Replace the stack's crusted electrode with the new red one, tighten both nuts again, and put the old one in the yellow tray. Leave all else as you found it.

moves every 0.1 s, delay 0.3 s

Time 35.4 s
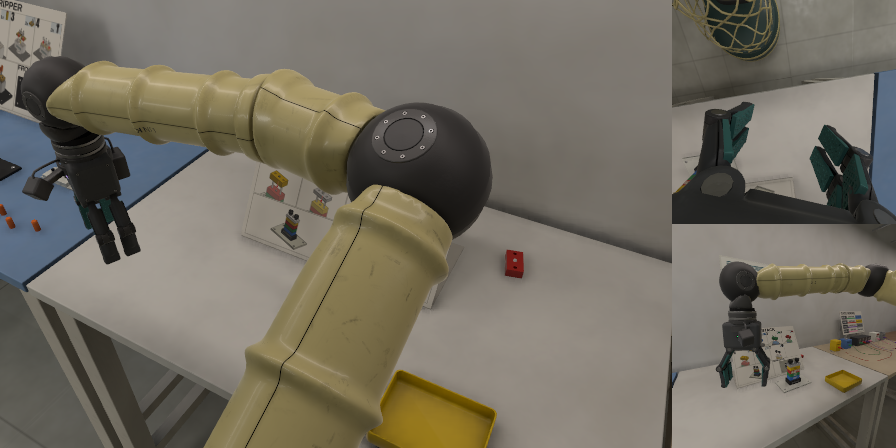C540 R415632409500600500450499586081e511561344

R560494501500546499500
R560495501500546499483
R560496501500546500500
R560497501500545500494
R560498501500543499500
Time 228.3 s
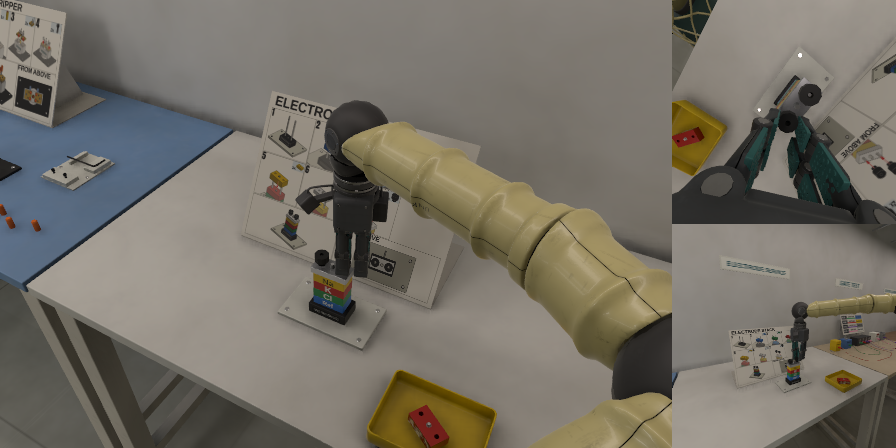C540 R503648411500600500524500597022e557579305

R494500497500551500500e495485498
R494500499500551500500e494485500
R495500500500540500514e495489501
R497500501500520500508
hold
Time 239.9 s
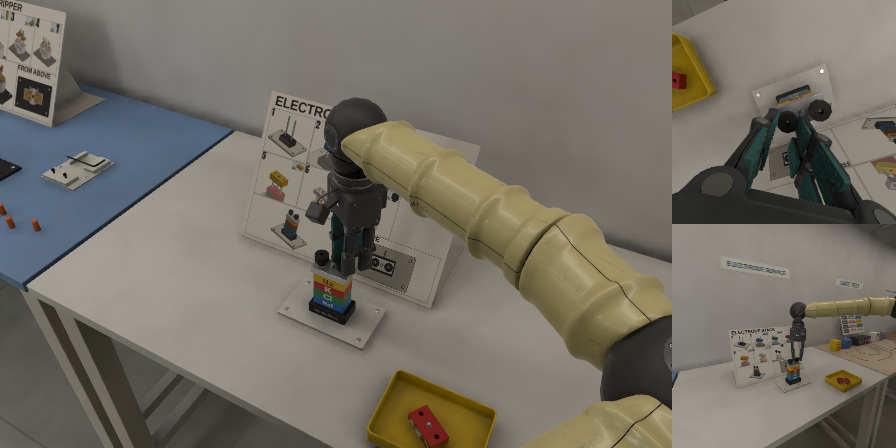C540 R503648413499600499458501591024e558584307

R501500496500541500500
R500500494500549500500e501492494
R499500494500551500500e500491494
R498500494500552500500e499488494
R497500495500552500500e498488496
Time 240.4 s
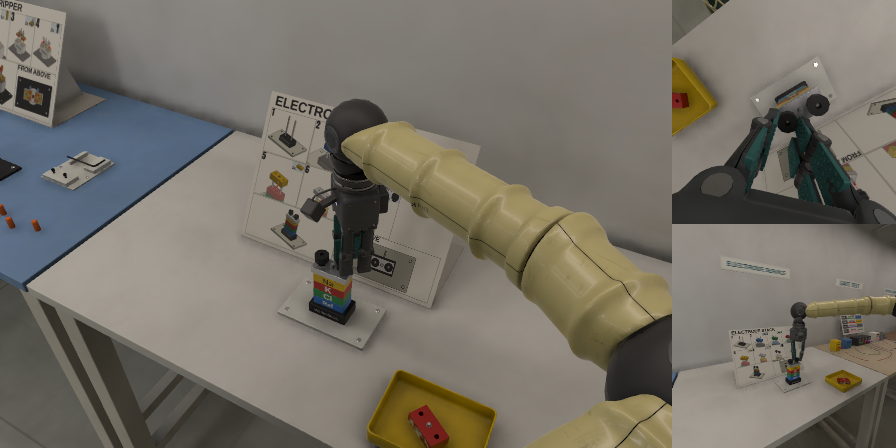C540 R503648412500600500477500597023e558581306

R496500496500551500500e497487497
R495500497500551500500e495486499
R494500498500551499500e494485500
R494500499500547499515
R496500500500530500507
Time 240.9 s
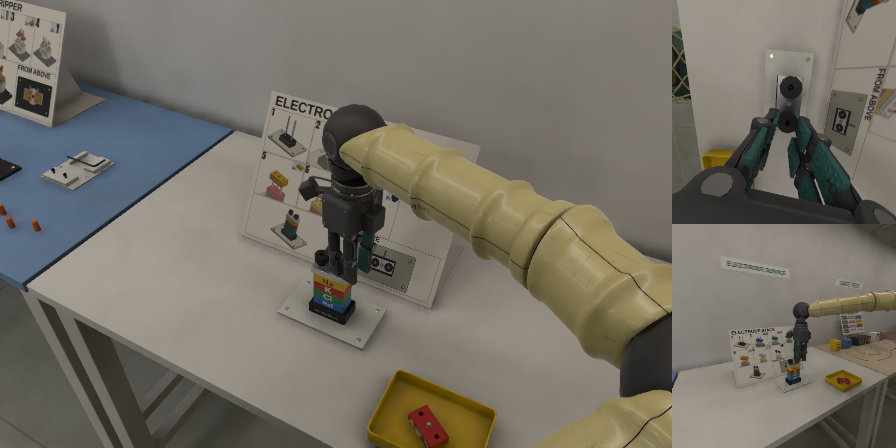C540 R502648409499600500573500568023e557576303

hold
hold
R500500500500496500500
R502500501500479500500
R505500502500460500500
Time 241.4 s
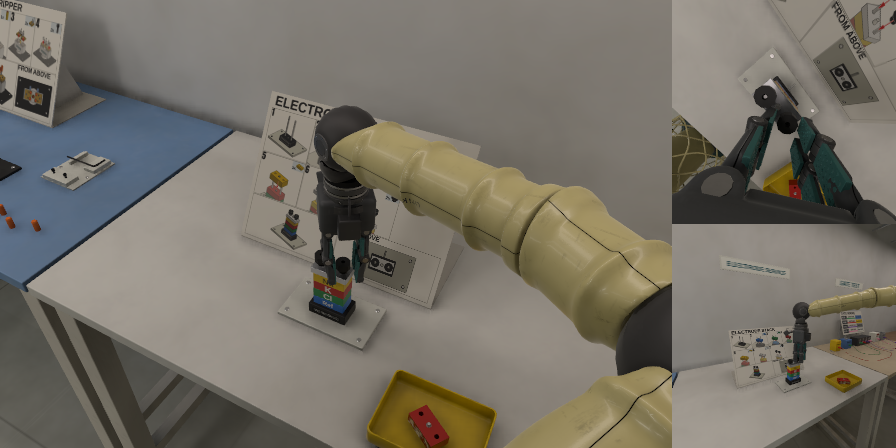C540 R500648408500600500600500510031e555570303

R506500502500451500500
R505500504500449500500
R504500505500449500500
R502500506500449500500e504516503
R501500506500449500500
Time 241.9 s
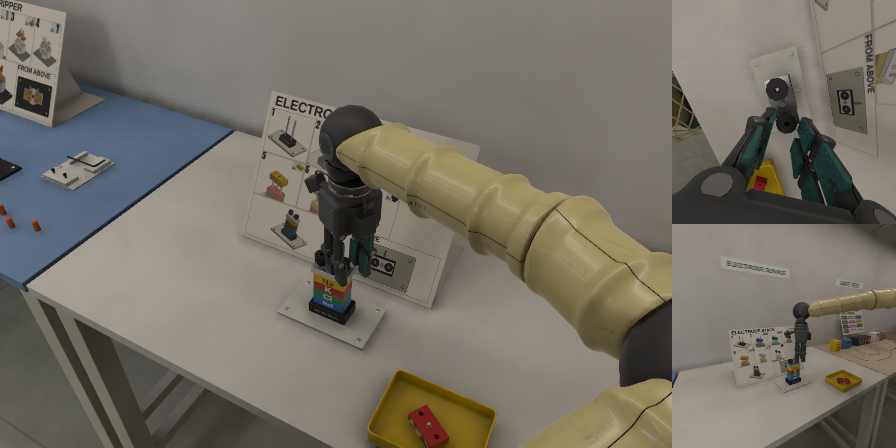C540 R502648409500600500583500556031e556574303

R501500506500449500500
R499500506500449500500
R498500506500453500470
R498500504500470500500
hold
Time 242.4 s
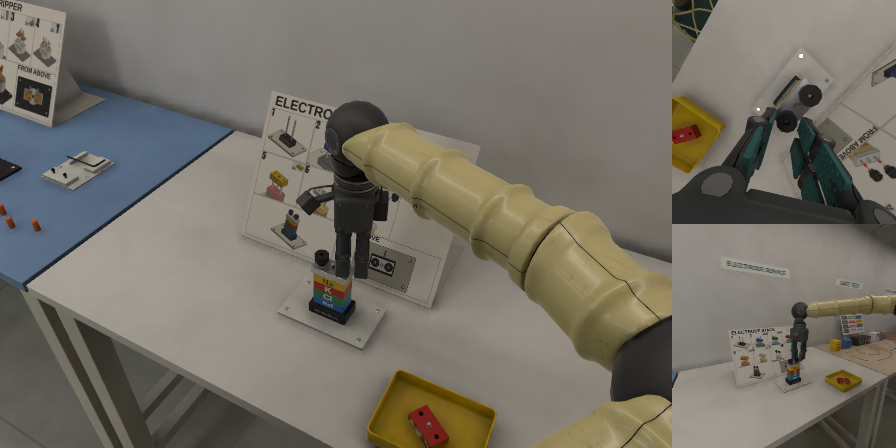C540 R503648412499600500501500600031e558581305

hold
R500499500501504500500
R500500498501522500500
R501500495501541500500e501494495
R500500494501549500500e501492494
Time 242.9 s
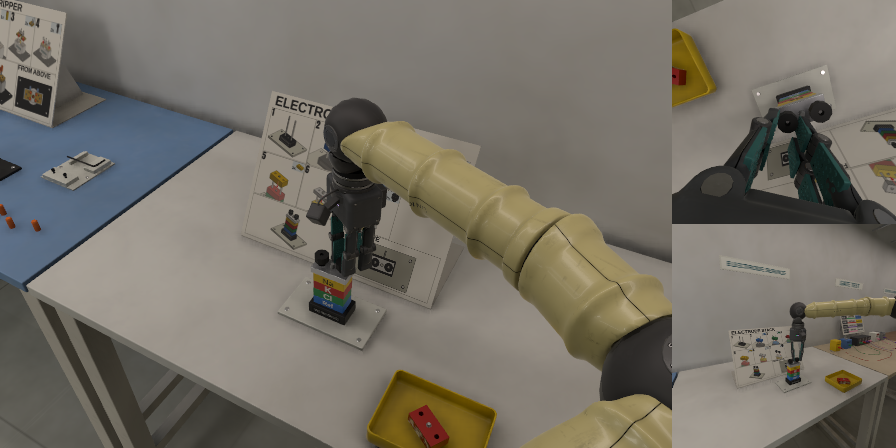C540 R503648413500600499457501590024e557584307

R499500494500551500500e500490494
R498500495500551500500e499489495
R497500495500551500500e498488496
R496500496500551500500e497486496
R495500497500551500500e496486498
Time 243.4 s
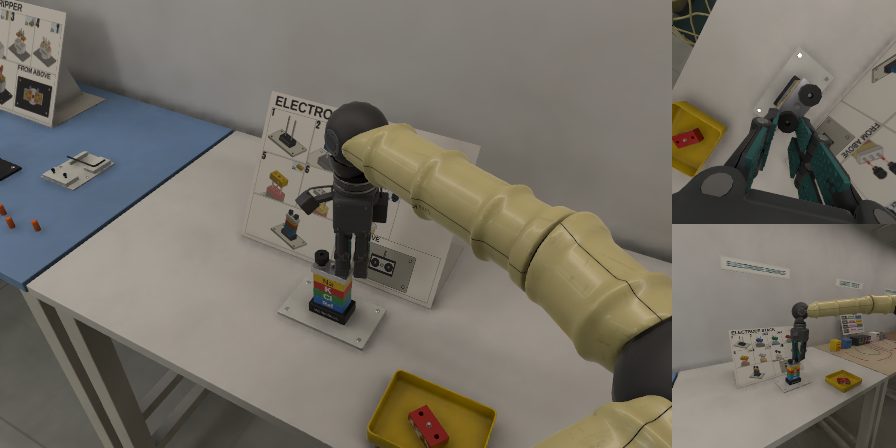C540 R503648411500600500525500597024e558580304

R494500498500551500500e495486499
R494500499500548500500e494486500
R496500500500530500500e496491500
R499500501500511500500e498497501
R500500501
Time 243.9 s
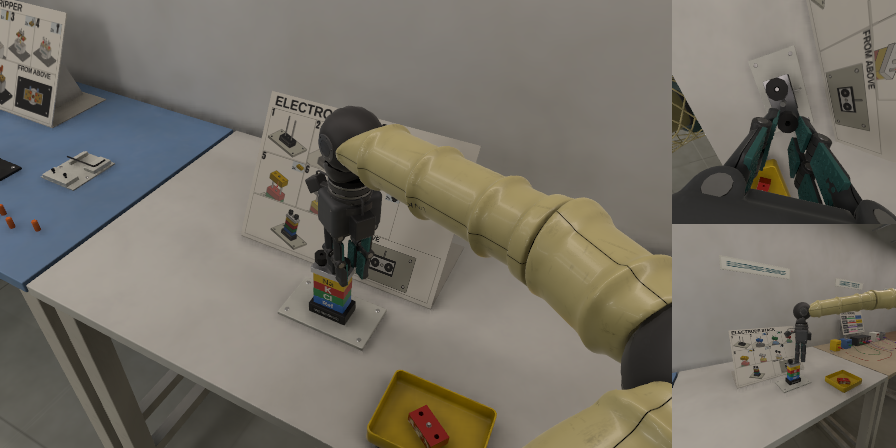C540 R501649408500600500593500536024e556573303

hold
R500500501500499500514
R500500501500499500507
hold
R500500500500500500500
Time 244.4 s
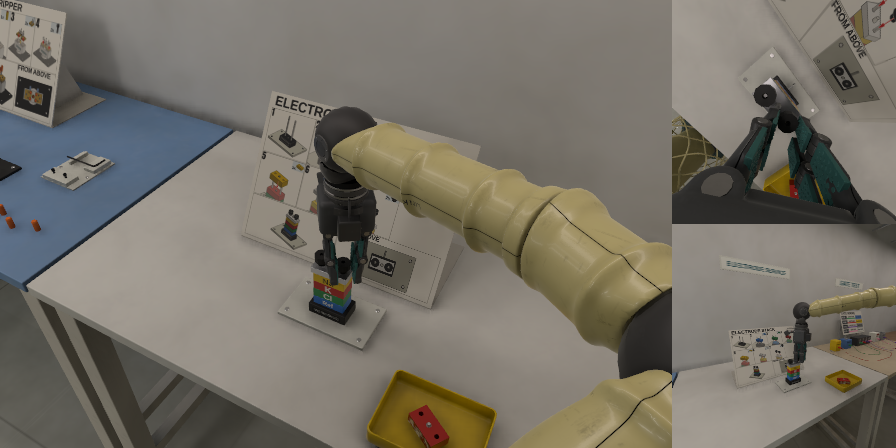C540 R500649408500600500600500509024e555570303

R500500499500497500500
R502500500500479500500
R504500502500459500500
R506500503500450500500
R505500504500449500500
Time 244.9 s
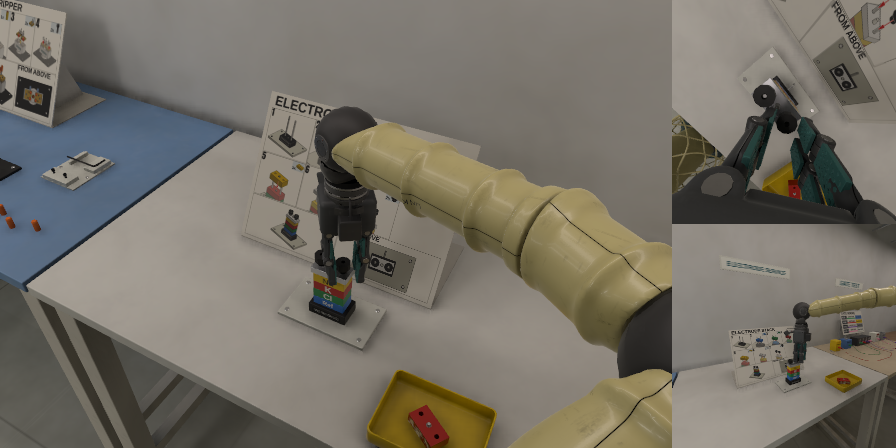C540 R500649408500600500599500511031e555571303

R504500505500449500500
R503499506500449500500e503515504
R501500506500449500500e502515506
R500500507500449500500e501513506
R499500507500449500500e500511507
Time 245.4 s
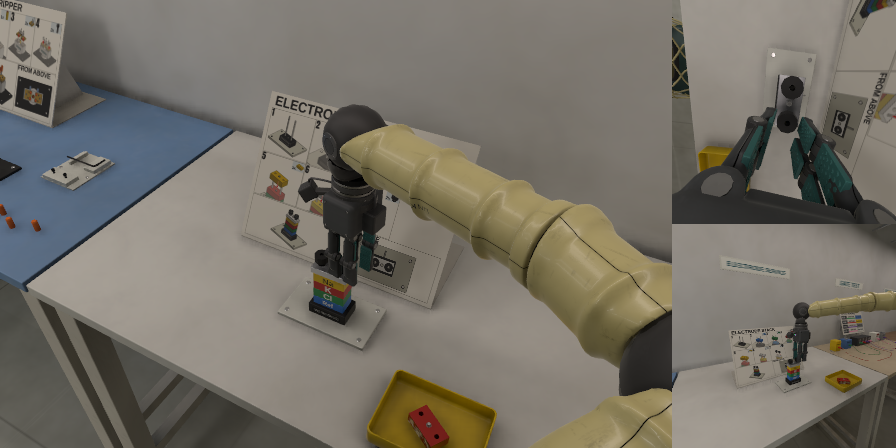C540 R503649410499600500555500583031e557577304

R498499506500453499469e500509505
R498500503500471500500
R499500501500490500500
R500500501
R500500500501504500500
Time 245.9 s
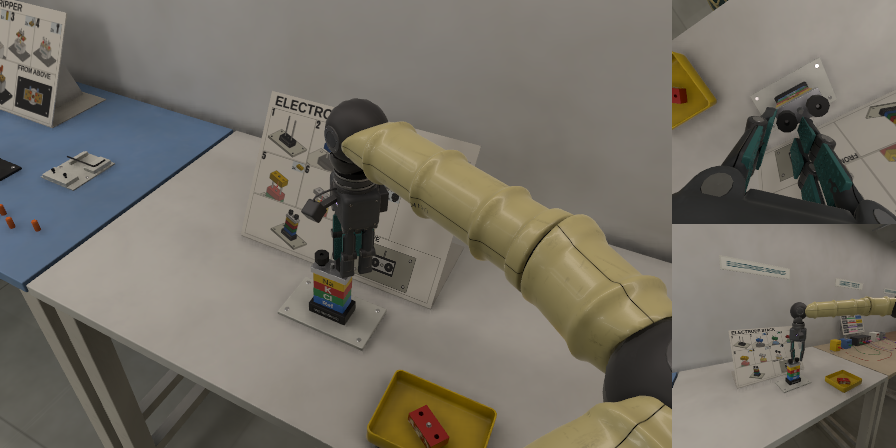C540 R503648413500600500465500594030e558584307

R501500498500522500500
R501500496500541500500
R501500494500550499500
R500500494500551499500
R498500494500551500500e499490495
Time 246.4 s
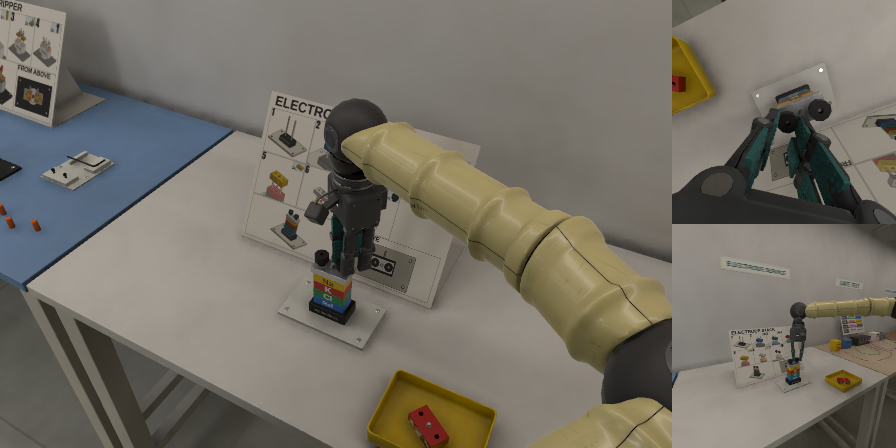C540 R503648413499600500469500595022e558584306

R497500495500552500500e499490496
R496500495500552500500e497488497
R495501496500551500500e496486498
R494501497500551500500e495486499
R494501498500547500515e494487501
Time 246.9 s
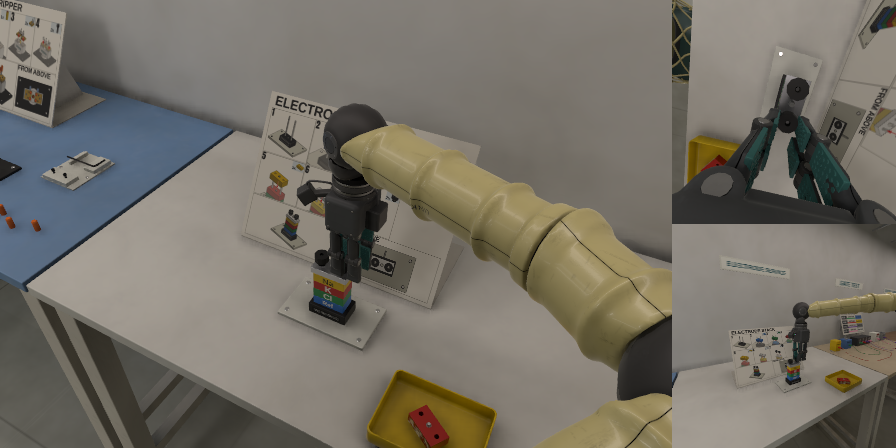C540 R502648409499600500559500581022e557577304

R497501499500529500508
R499500500500511500500
hold
R500499500500496500500
R502499501500478500500
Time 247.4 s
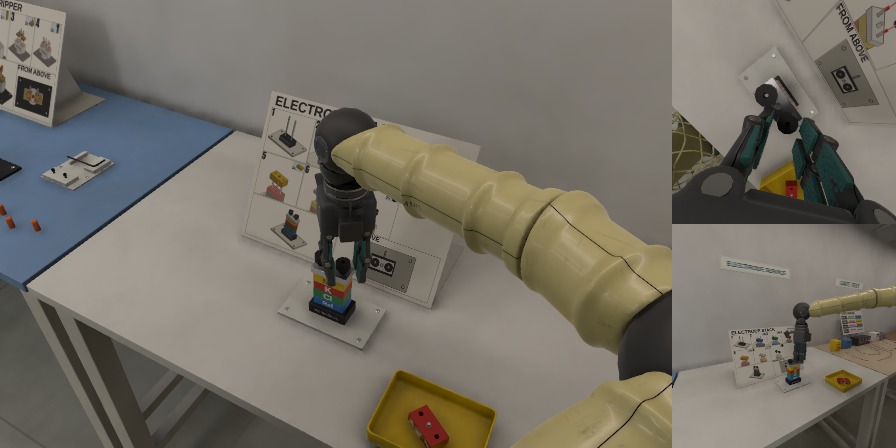C540 R500649408500600500599500511034e555571303

R504500502500459500500
R506500503500451500500
R505500504500449500500
R504500505500449500500
R502500506500449500500e503515505
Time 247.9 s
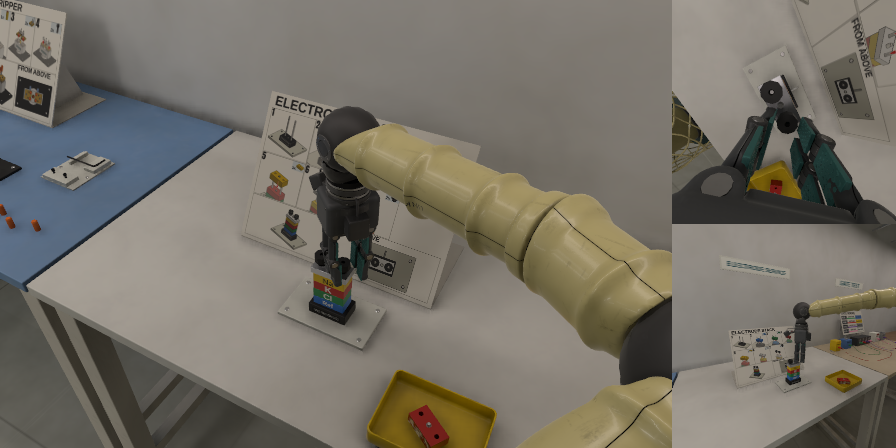C540 R501649408500600500595500531030e556573303

R501500506500449499500e502515506
R501500506500449499500
R499500507500449500500
R498499506500453500470
R498500504500471500500
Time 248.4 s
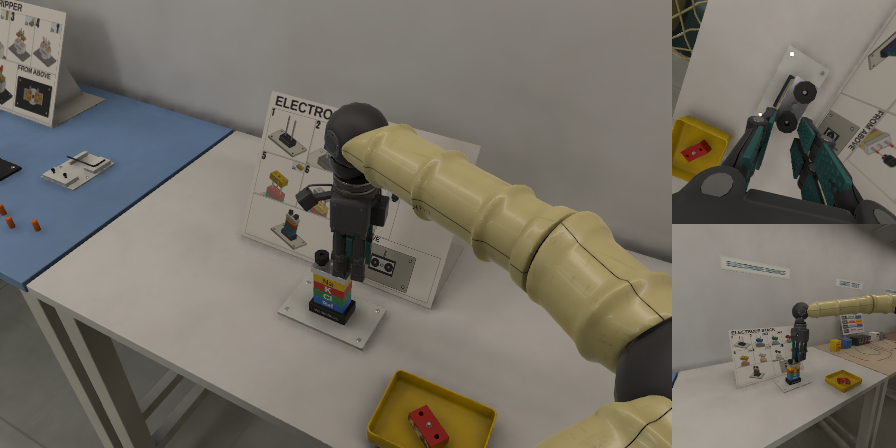C540 R503649411499600500529500596030e558580305

R499500501500489500500
hold
R499500500500504500500
R500500498500522500500
R501500495500541500500e501494495
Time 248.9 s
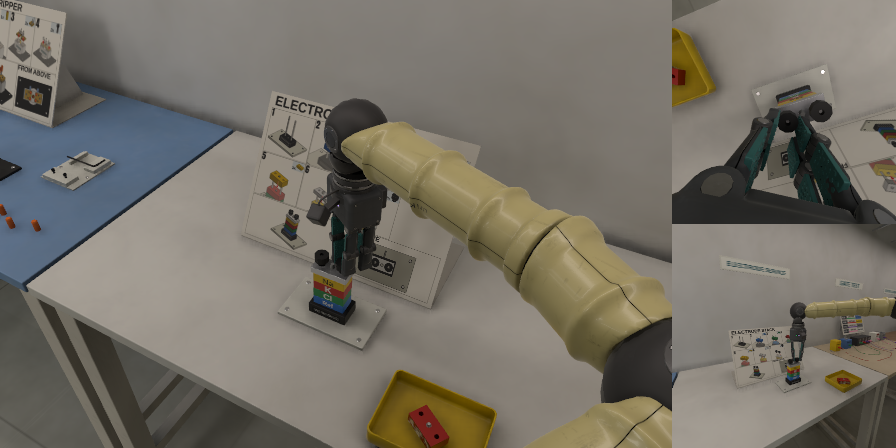C540 R503649413500600500457500590023e558584307

R500500494500550500500e501492494
R499500494500552500500e499489495
R497500494500552500500e498488496
R496500495500551500500e498488496
R495500496500551500500e497487497
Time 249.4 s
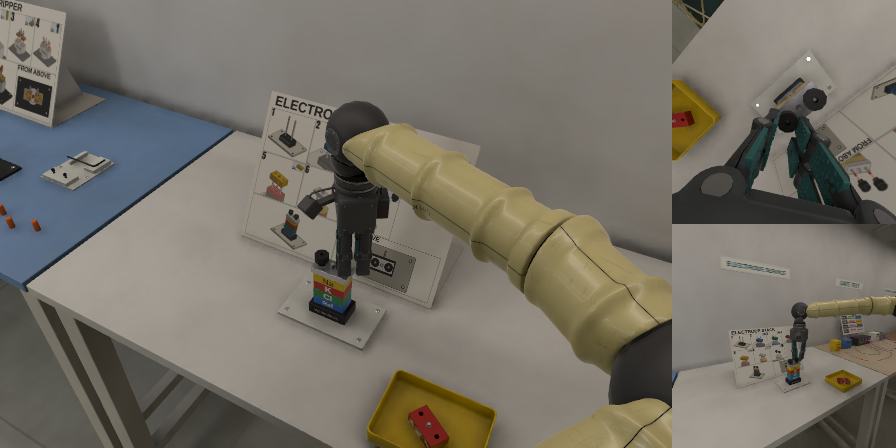C540 R503649412499600500496500600022e558582305

R495500497500551500500e495486499
R494500498500551500500e494486500
R494500499500548500500
R496500500500530500500
hold
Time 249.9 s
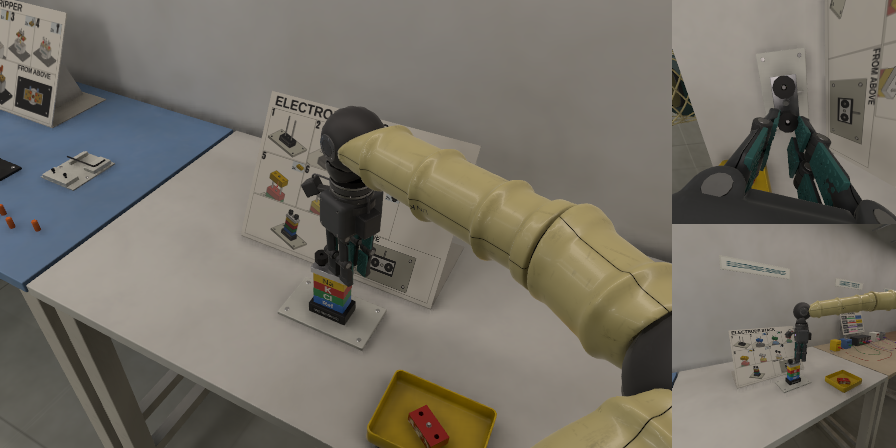C540 R502649408500600500580500560022e557575303

hold
hold
R500500501500500500515
R500500501500500500508
hold
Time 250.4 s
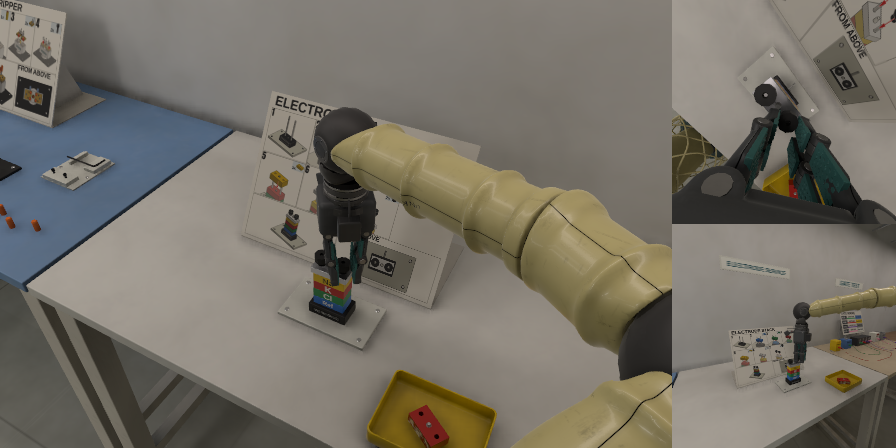C540 R500649408500600500600500510022e555571303

hold
hold
hold
R501500501500489500500
R503500501500468500500
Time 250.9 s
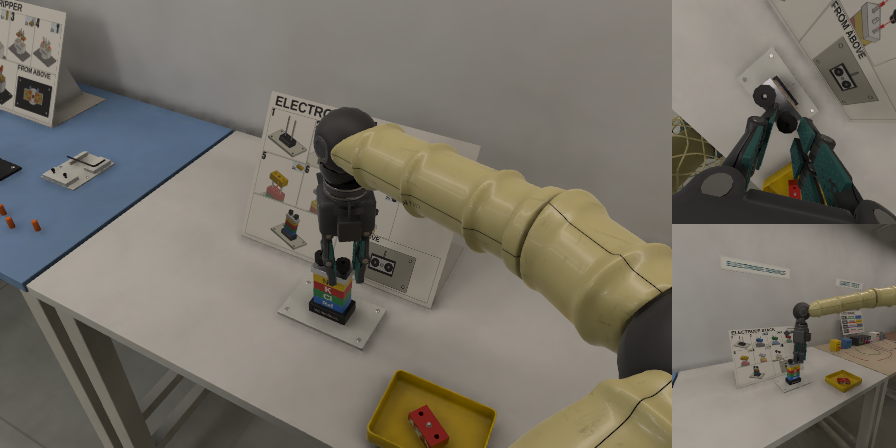C540 R500649408500600500600500510031e555571303

R505500502500454500500
R506500504500450500500
R505500505500449500500
R503500505500449500500e504516504
R501500506500449500500e503516505
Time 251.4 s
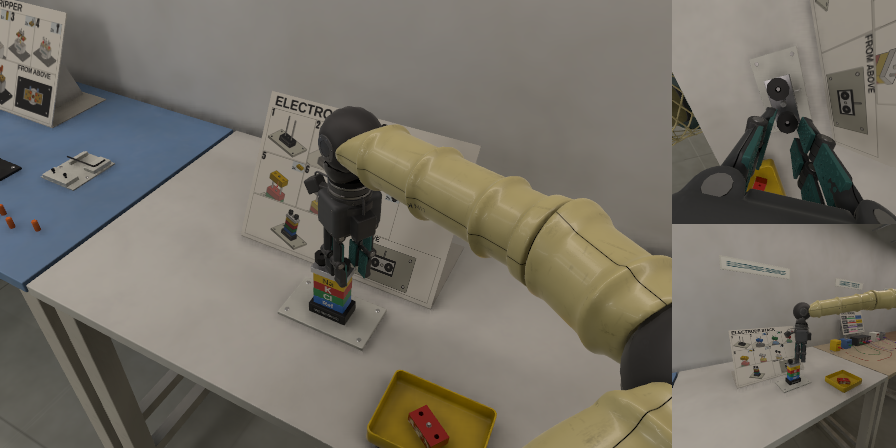C540 R501649408500600500588500548031e556574303

R501500506500449500500e501513506
R500500507500449500500e500511507
R498499507500449499500e499509507
R498500505500461499470e499508506
R499500502500481500500
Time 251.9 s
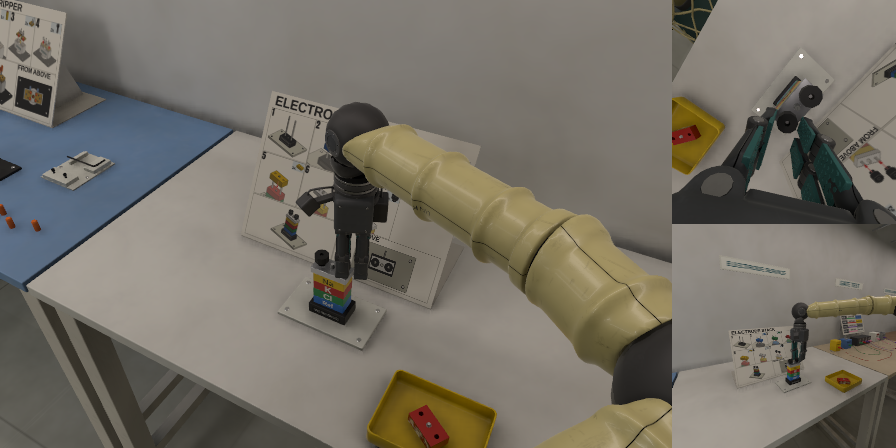C540 R503649411499600500511500599030e558581305

hold
hold
R500500499500512500500
R501500497500532500500
R501500495500547500500
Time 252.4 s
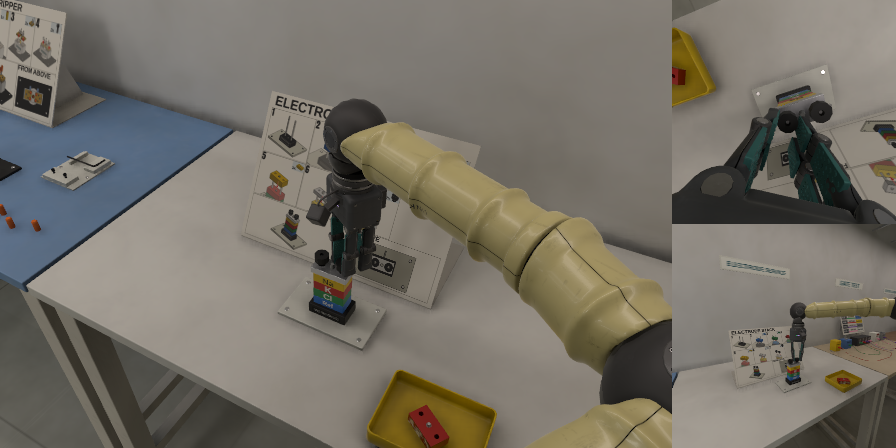C540 R503649413500600500457500590024e558585307

R500500494500551500500
R498500494500552500500
R497500494500552500500e499490496
R496500495500551500500
R495500496500551500500
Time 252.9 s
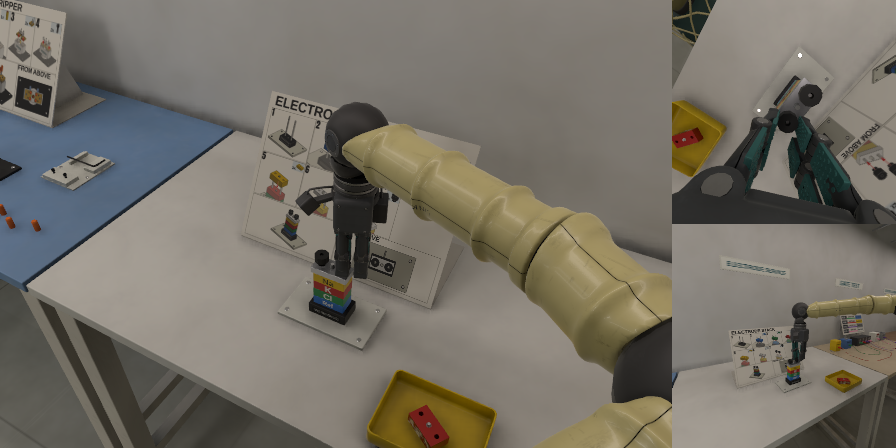C540 R503649411499600500524500597024e558581305

R494500497500551500500
R494500498500551500500
R495500499500540500514
R498500500500519500507
R499500501500505500500
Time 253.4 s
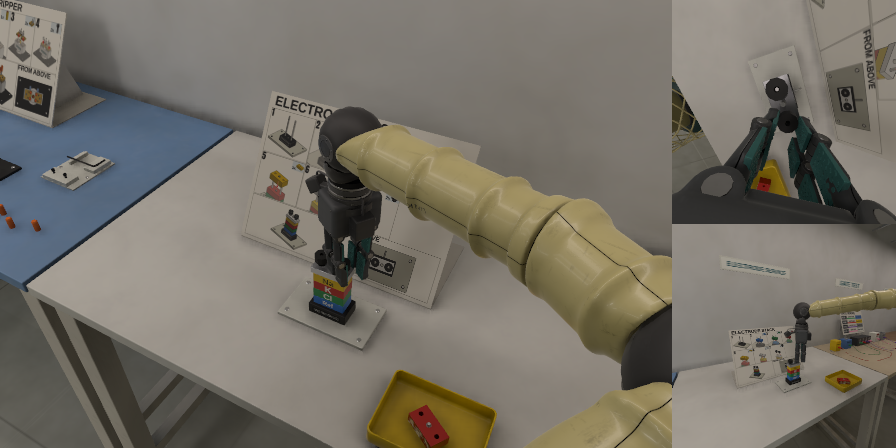C540 R501649408500600500593500536024e556574303

R500500500
hold
hold
R501500501500488500500e502507501
R503500501500468500500
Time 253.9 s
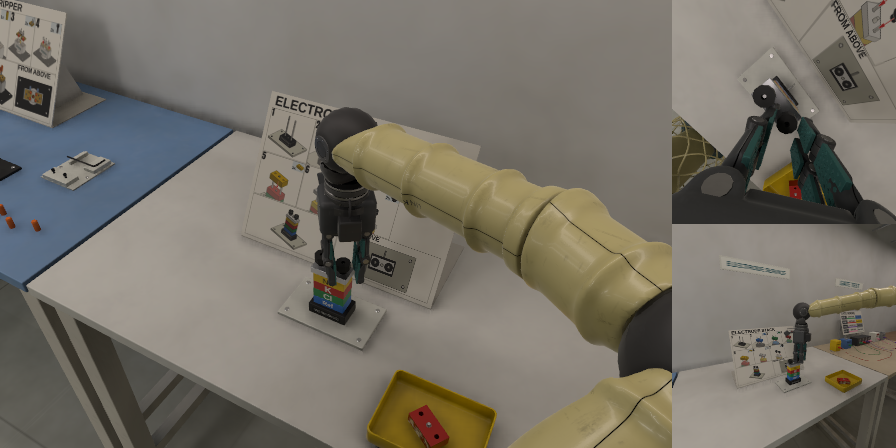C540 R500649408500600500600500509031e555570303

R505500502500454500500
R505499504500449500500
R504500505500449500500
R503500505500449500500
R503500505500449500500e503515504
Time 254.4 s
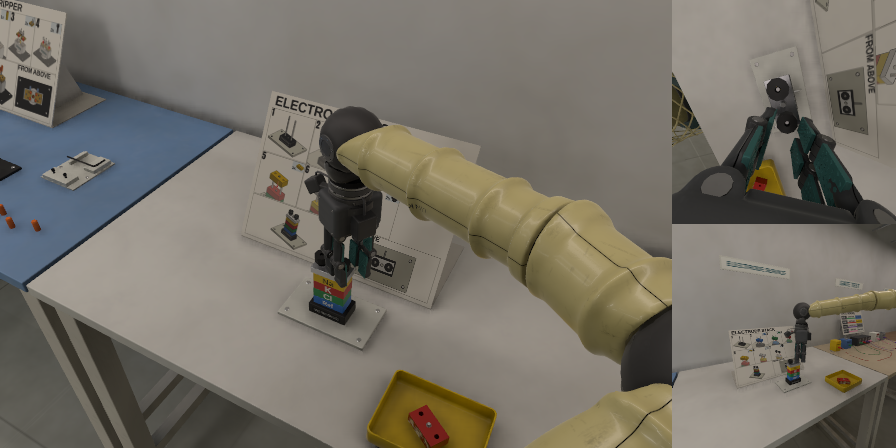C540 R501649408499600500588500548031e556574303

R501499506500449499500e502514505
R500500507500449499500
R498500507500449500500
R498500505500461500469
R499500502500481500500
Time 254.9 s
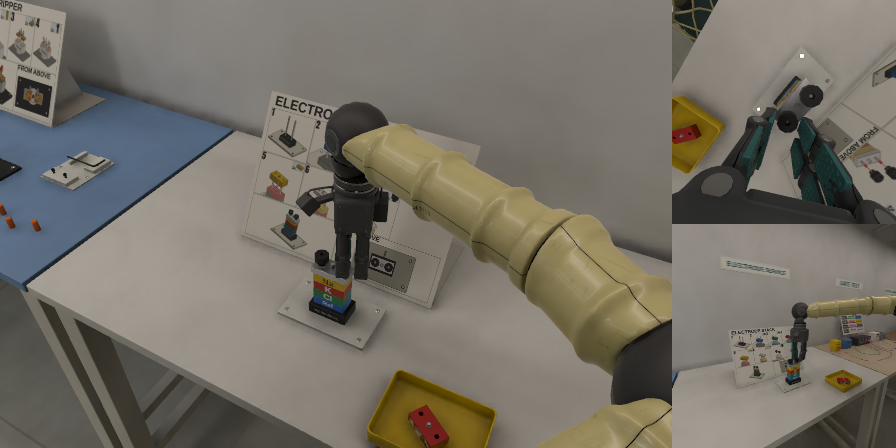C540 R503649411500600500510500599031e558582305

hold
hold
R500500499500512500500
R501500497500533500500
R501500495500547500500e501492494
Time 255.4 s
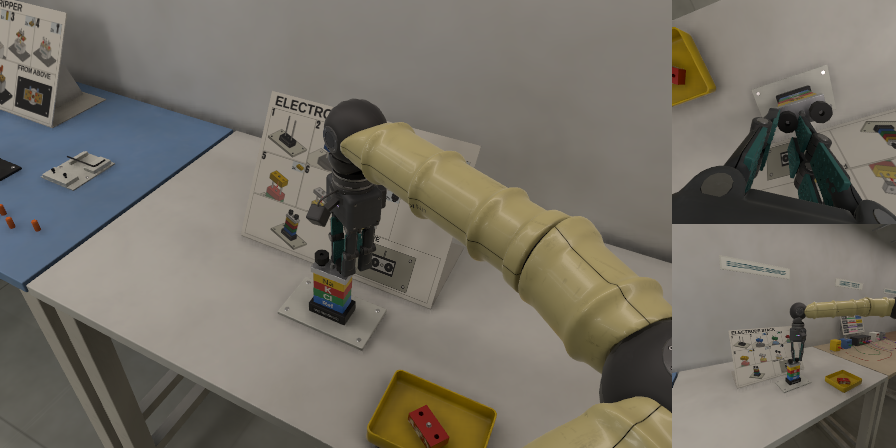C540 R503649413500600499456500590023e558584307

R500500494500551500500e501492494
R499500494500551500500e500490494
R497500495500551500500e498488496
R496500495500552499500e497487497
R495500496500552500500
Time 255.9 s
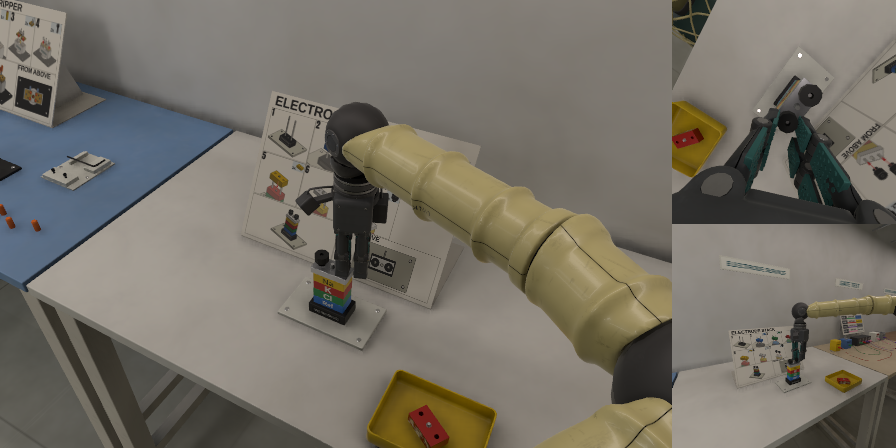C540 R503649411499600500524500597023e558581305

R494500497500551500500
R494501498500551500500
R495501499500539500500
R498501500500519500500
hold
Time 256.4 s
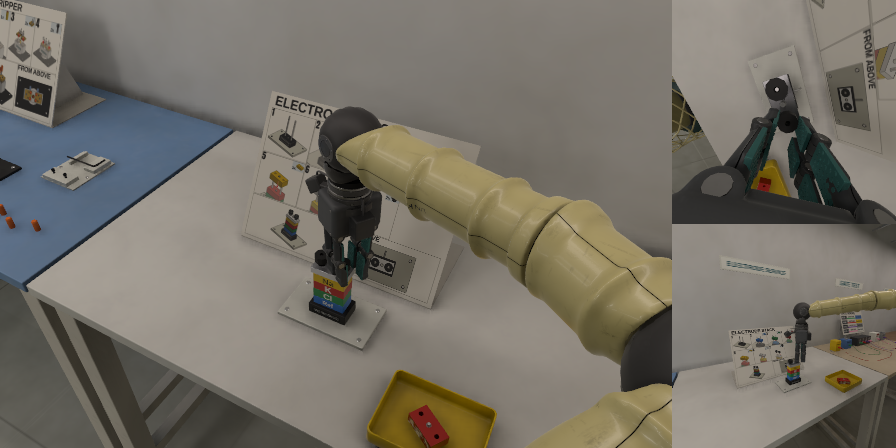C540 R501649408500600500590500544023e556574303

hold
R500500501500500500514
R500500501500500500507
hold
hold
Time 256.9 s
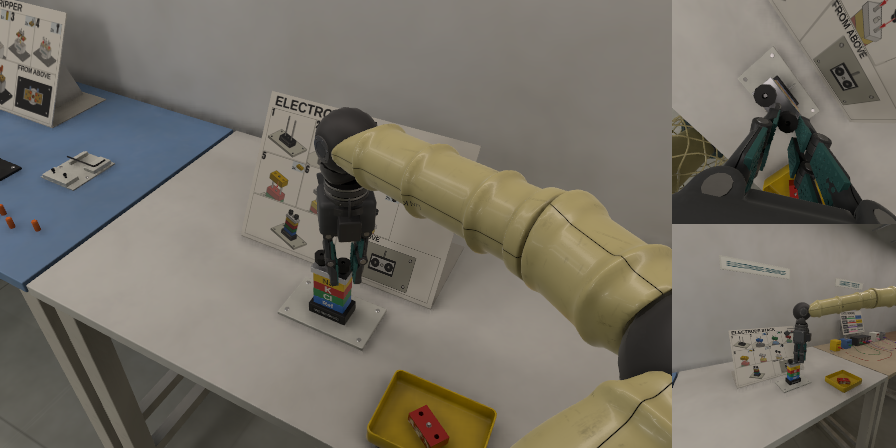C540 R500649408500600500600500509023e555571303

R500500500500496500500
R502500501500479500500
R505500501500461500500
R506500502500452500500e506515500
R504500503500454500470e505516502
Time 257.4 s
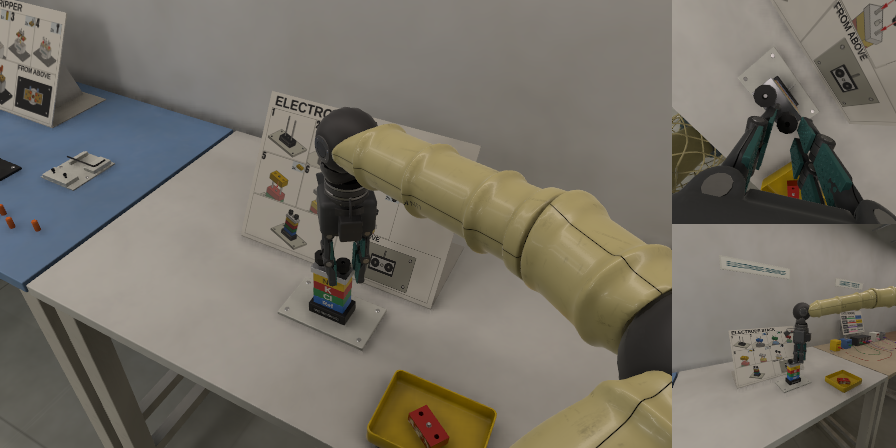C540 R500649408500600500599500516031e555571303

R502500503500471500500
hold
hold
R499500501500504499500
R498500499500521499500
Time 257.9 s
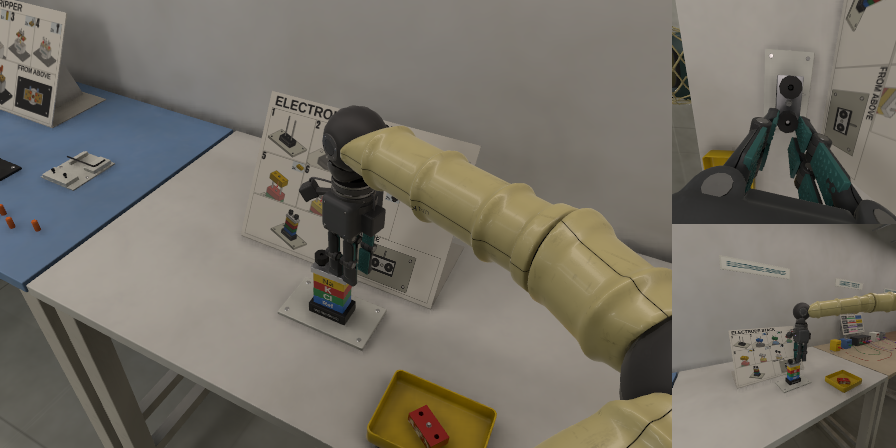C540 R502649409499600500566501575024e557577303

R496500498501540500500
R494500498501549500500
R494500499500547500515
R496500500500530499507
hold
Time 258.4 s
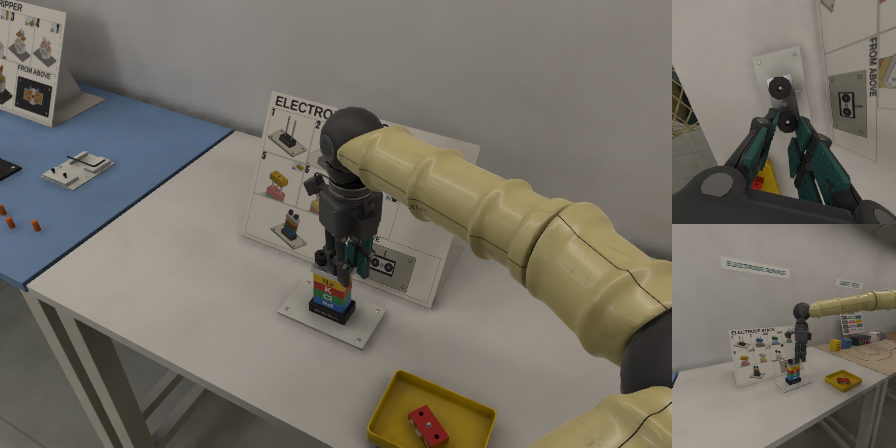C540 R501649408499600500590501544024e557575303

R500500500500502500500
R500500500500497500500
R502500501500479500500e505510499
R504499502500460500500
R506500502500451500500
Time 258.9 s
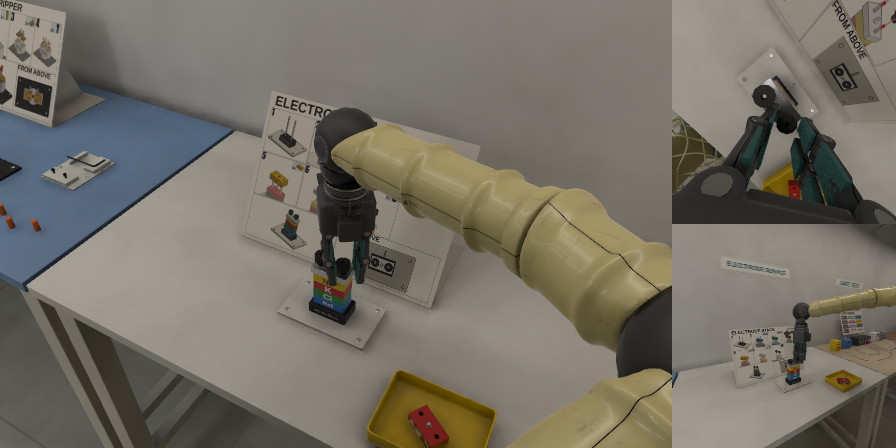C540 R500649408500600500600500510031e555571303

R505500503500449500500
R503500505500449500500
R502500507500449500500
R502500507500449500500e502514505
R501499506500449500500e501513506
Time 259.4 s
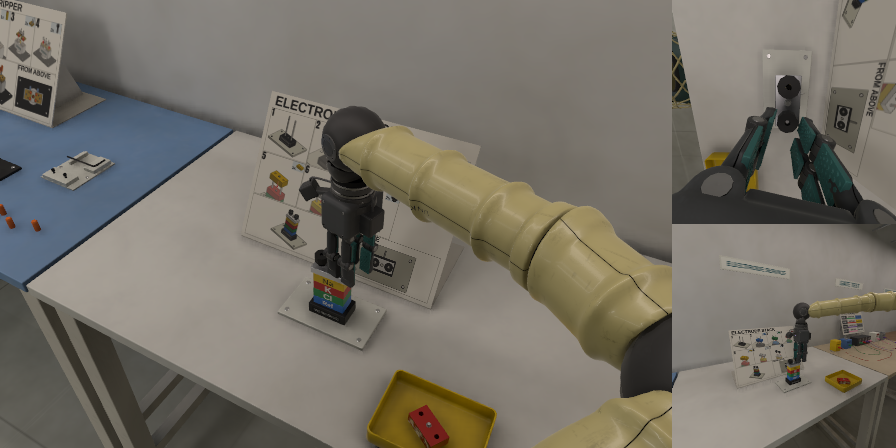C540 R502649409500600500563500578031e557577303

R499500506500449500500e501512505
R498500506500453500469e499510507
R498500504500470500500e499506505
Re500502501
hold
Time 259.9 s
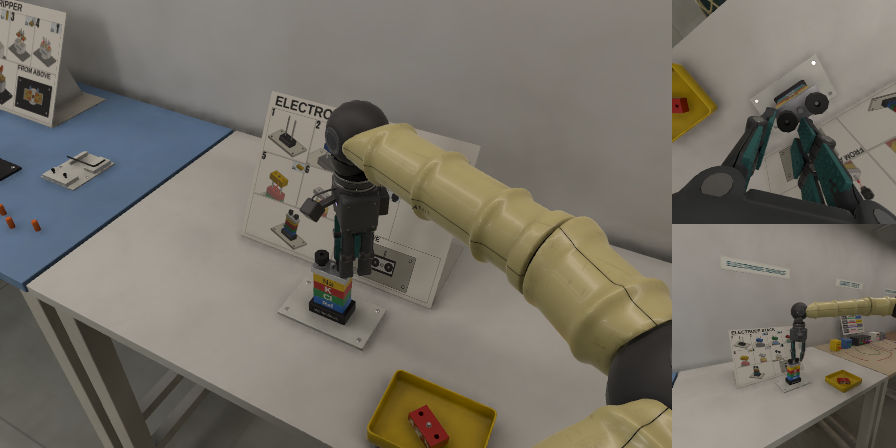C540 R503649412499600500482500598031e558583306

R500499500500504499500
R501499498500521499500
R501500496501540500500
R501500495501548500500
R500500494500549500500
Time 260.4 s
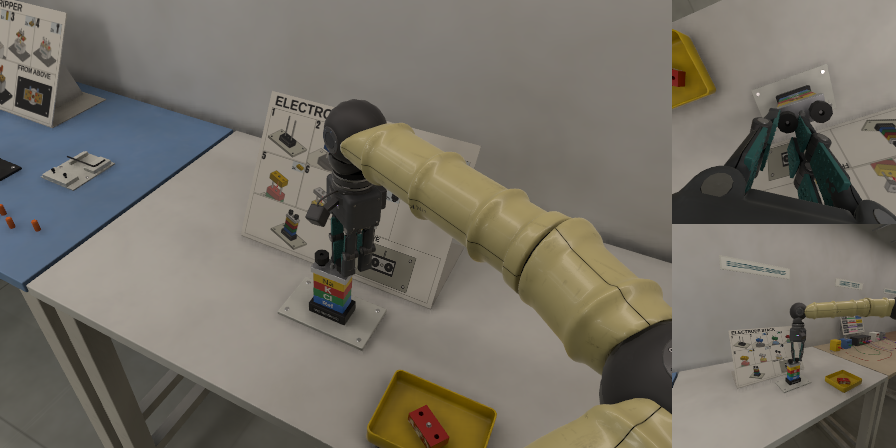C540 R503649413500600499461501592023e558585307

R498500495500548500500e500491495
R498500495500546500500e500492495
R497500496500539500500e499492497
R497500497500532500500
R497500498500529500500
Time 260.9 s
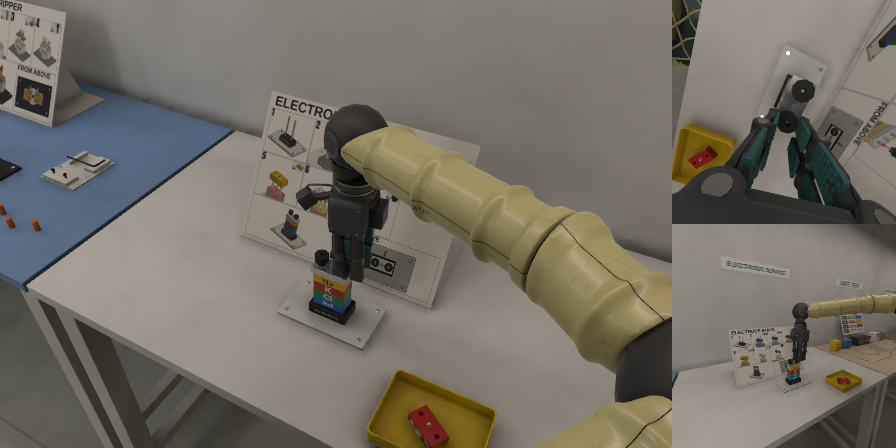C540 R503649410500600500545500589023e558580304

R497500499500529500500
R497500499500529500500
R497500499500529500500
R497500499500529500500
R497500500500527500500
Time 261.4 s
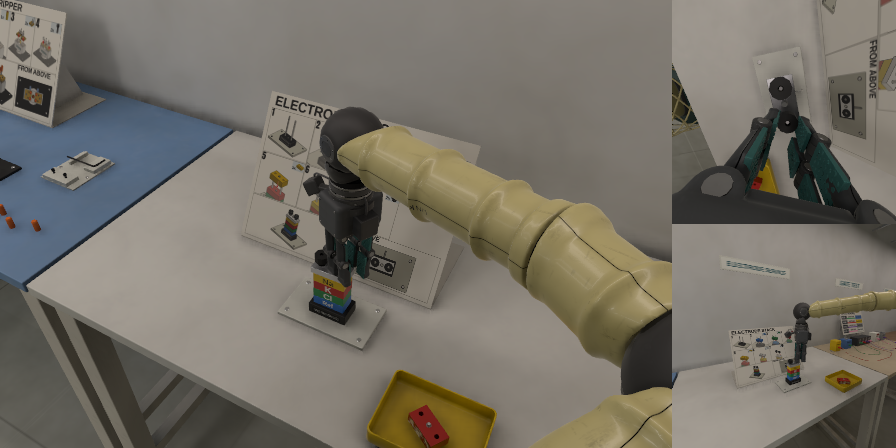C540 R501649408499600500587500549023e557575303

R498500500500518500500
hold
hold
R500500500500502500515
R500500500500502500507
